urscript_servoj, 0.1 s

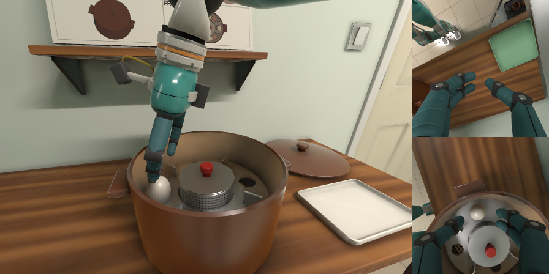R joints 93 45 -79 106 85 -67 95, 447 -8 142, 14 25 -96, 97 -25 7, 56, tips 0 -37 146, 12 36 147, -12 36 147. L joints 72 87 -54 117 -81 91 110, 389 323 208, 0 -1 -100, 47 88 -1, 16, tips 0 17 146, 12 -16 147, -12 -16 146. Torso joints 482. Base. Head -14 22. Camera 198 -22 275, 90 -23 -37, -24 -97 0
servoj([1.6158, 0.7874, -1.3847, 1.8428, 1.4869, -1.1656, 1.6522]) # right
rq_move(141) # right
set_thumb([0.000, -0.037, 0.146]) # right
set_index([0.012, 0.036, 0.147]) # right
set_middle([-0.012, 0.036, 0.147]) # right
servoj([1.2586, 1.5156, -0.9496, 2.0409, -1.4136, 1.5843, 1.9251]) # left
rq_move(223) # left
set_thumb([0.000, 0.017, 0.146]) # left
set_index([0.012, -0.016, 0.147]) # left
set_middle([-0.012, -0.016, 0.146]) # left
set_torso([0.482])
set_base([0.000, 0.000, 0.0000])
set_head([-0.2458, 0.3828])

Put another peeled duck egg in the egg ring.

servoj([1.6274, 0.8809, -1.3695, 1.8856, 1.5336, -1.1942, 1.7236]) # right
rq_move(139) # right
set_thumb([0.000, -0.038, 0.146]) # right
set_middle([-0.012, 0.037, 0.147]) # right
servoj([1.2597, 1.5161, -0.9487, 2.0425, -1.4132, 1.5851, 1.9267]) # left
set_middle([-0.012, -0.015, 0.146]) # left
set_head([-0.2438, 0.3829])
